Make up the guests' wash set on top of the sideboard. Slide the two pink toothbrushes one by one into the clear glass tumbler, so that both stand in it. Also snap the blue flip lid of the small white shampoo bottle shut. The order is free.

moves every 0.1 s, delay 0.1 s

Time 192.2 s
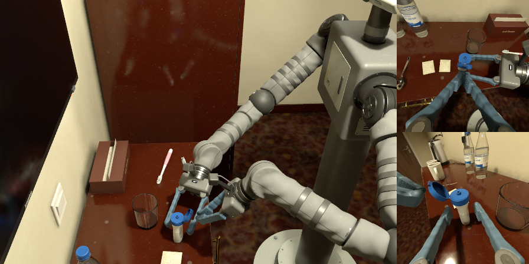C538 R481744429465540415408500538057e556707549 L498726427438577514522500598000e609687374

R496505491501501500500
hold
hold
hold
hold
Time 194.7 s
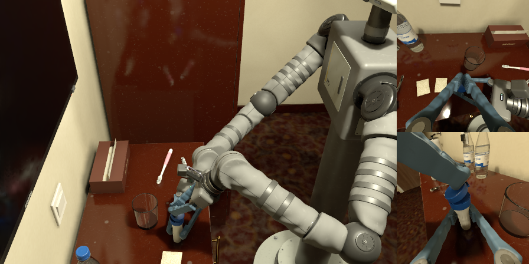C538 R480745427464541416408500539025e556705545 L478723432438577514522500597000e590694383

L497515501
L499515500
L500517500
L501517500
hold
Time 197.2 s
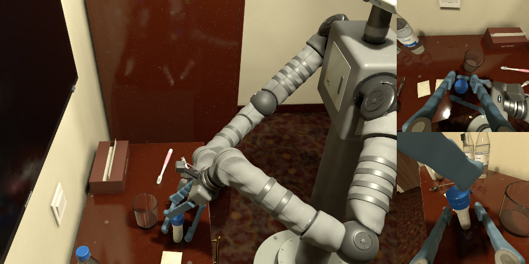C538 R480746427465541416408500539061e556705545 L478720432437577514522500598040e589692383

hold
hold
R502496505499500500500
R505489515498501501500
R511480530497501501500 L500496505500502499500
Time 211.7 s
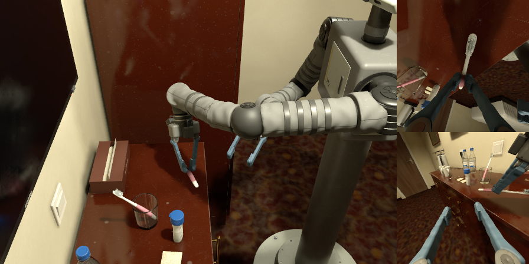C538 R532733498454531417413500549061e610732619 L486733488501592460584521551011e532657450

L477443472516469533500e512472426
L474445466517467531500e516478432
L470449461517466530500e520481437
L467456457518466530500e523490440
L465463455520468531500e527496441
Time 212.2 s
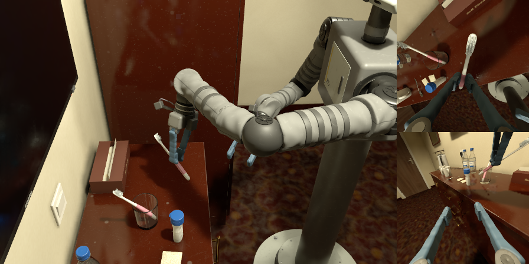C538 R532733498454531417413500549061e610732619 L476714475477594476544533584011e538648422

L465472455523471531500e532507440
L465479456526474531500
L467486459530478530500
L469492461534482528500
L472497464532486524500
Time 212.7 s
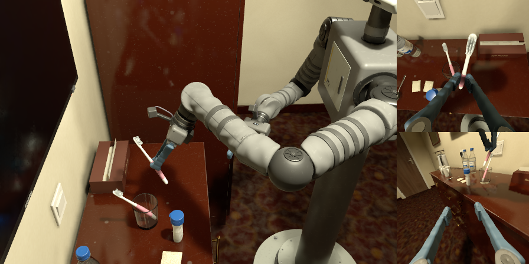C538 R532733498454531417413500549061e610732619 L461705457442581498499501600011e553657398

L476501467526491518500
L481504473518495512500
L486505480
L491504487505499503500
hold
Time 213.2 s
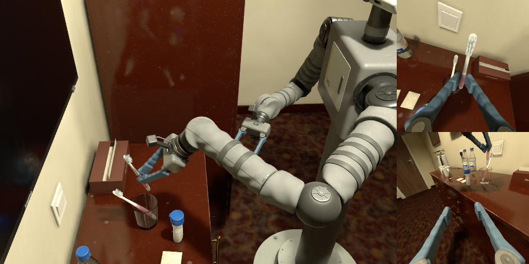C538 R532733498454531417413500549061e610732618 L454707448431572510494480598011e564667389

hold
hold
hold
L500512500
L500525501499500501500
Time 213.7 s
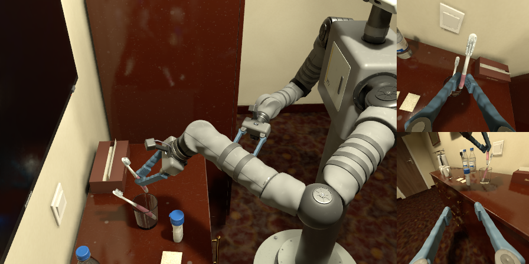C538 R532733498454531417413500549061e610732618 L454707447431572510494480598011e564667389

L500540501499501501500
L500548500498501501500
L500548500499502501500
L500542500
L501533500499501501500
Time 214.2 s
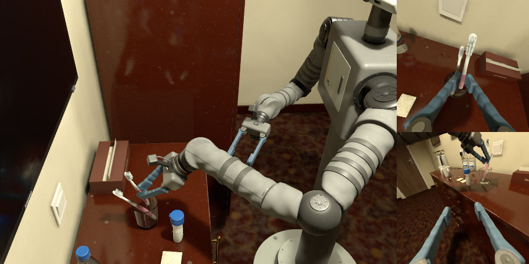C538 R532733498454531417413500549061e610732618 L454725448430571511495481598011e566676390

L501524499e501507502
L501515500e500503501
L500507500
hold
hold
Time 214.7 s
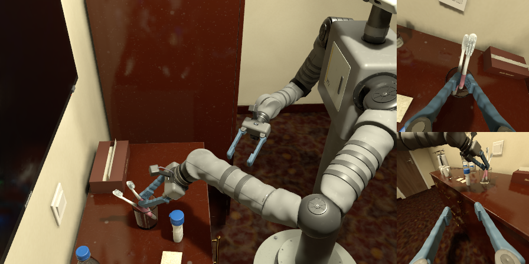C538 R532733498454531417413500549061e610732618 L454731447430571510496482598011e566678390

hold
L500500500500500500509
hold
hold
hold
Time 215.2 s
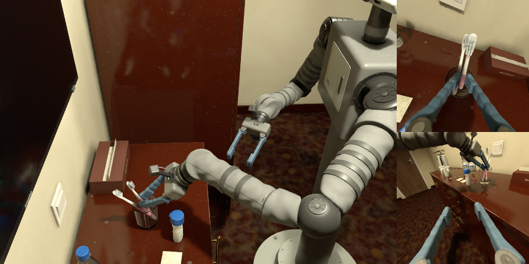C538 R532733498454531417413500549061e610732618 L454731447430571510496482598012e566678391

hold
hold
L501498500
L507492499
L515483498
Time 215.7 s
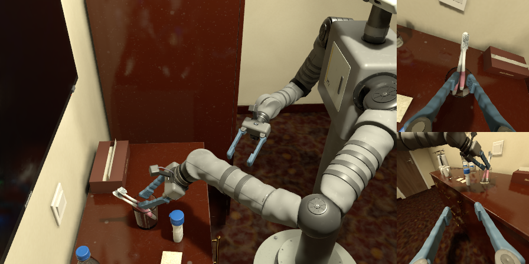C538 R532733498454531417413500549061e610732618 L455730447430571510496482598020e566677390

L526471496
L535461494
L541454494
L543452494
L538458494
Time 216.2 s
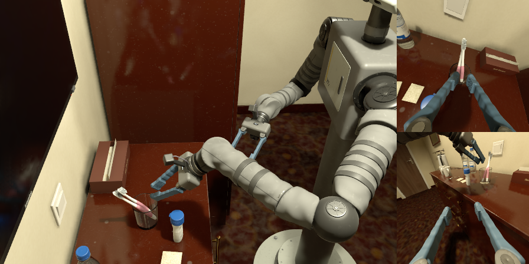C538 R532733498454531417413500549061e610732619 L468715445429570510496482598020e575670382

L530467495
L520477497
L513486498
L507493499
hold
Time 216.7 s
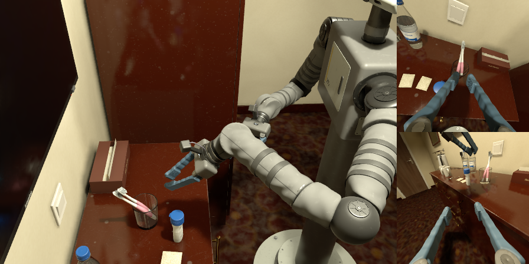C538 R532733498454531417413500549061e610732618 L477706444430571510496482598020e580665377

hold
hold
hold
L500500500
hold
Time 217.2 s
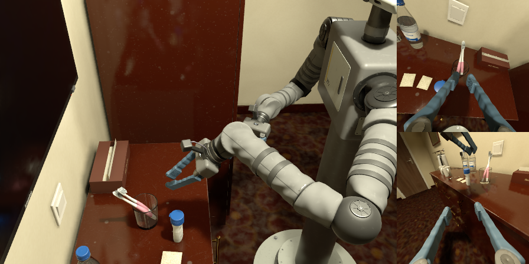C538 R532733498454531417413500549061e610732618 L477705444430571510496482598020e580665377

hold
hold
hold
hold
hold
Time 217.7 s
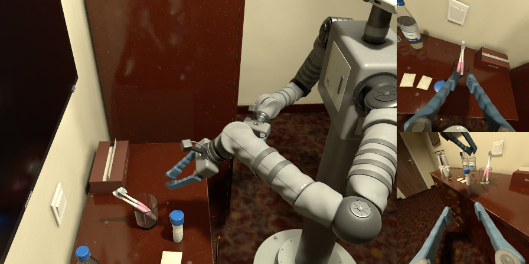C538 R532733498454531417413500549061e610732618 L477705444430571510496482598020e580665377

hold
hold
hold
hold
hold
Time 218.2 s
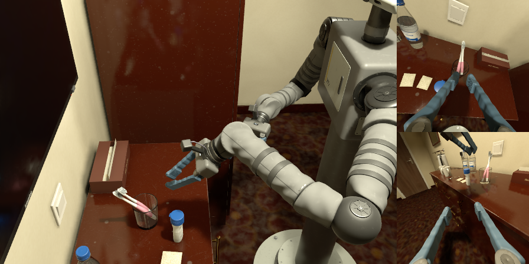C538 R532733498454531417413500549061e610732618 L477705444430571510496482598020e580665377

done
